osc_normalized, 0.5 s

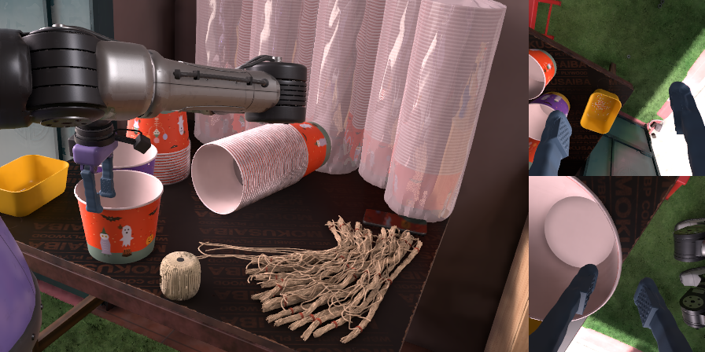R 351 -312 160, 6 -4 -100, -86 50 -7, 40. L 444 -29 447, 0 0 -100, 0 100 0, 100. Camera -610 -257 659, 84 -33 -42, -33 -94 8

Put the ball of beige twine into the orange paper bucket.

[-0.339, -0.409, 0.114, 0.028, 0.041, 0.001, -0.53, 0.000, 0.000, 0.000, 0.000, 0.000, 0.000, -1.00]
